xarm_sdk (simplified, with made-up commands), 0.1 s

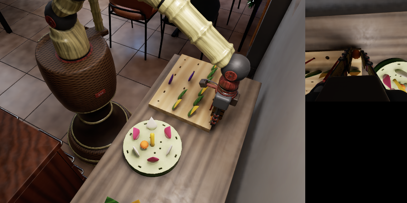R 743 226 905, 0 1 -100, 35 -94 0, 29. Base. Camera 935 -266 1640, -46 39 -80, 66 75 -1
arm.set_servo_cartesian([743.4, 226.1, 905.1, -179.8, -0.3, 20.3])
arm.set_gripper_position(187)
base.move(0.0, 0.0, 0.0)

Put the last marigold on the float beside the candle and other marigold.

arm.set_servo_cartesian([742.2, 226.2, 917.3, -179.8, -0.3, 20.3])
arm.set_gripper_position(178)
base.move(0.1, 0.1, 0.0)
